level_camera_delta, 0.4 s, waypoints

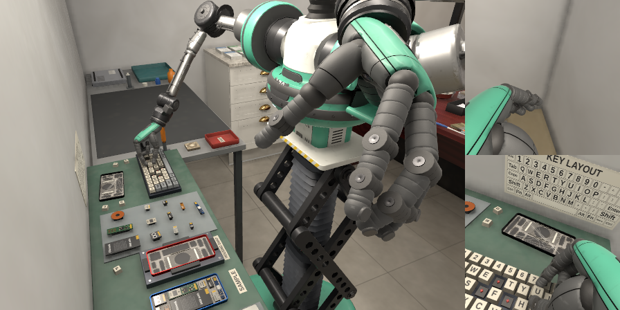R -305 580 988, 14 92 -36, -93 0 -36, 3, tips 16 34 124, 16 60 125, 7 44 67, -10 42 60, -22 40 54. L 53 126 206, -65 68 -34, -42 5 91, 96, tips 15 12 123, 21 -106 124, 4 -106 125, -13 -107 122, -28 -104 102. Base. Camera 626, -1 49 87, 100 2 0

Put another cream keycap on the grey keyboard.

R499501500500500500501t500499500i500501500m500500500r500501499l500500500 L500500499 B500500500
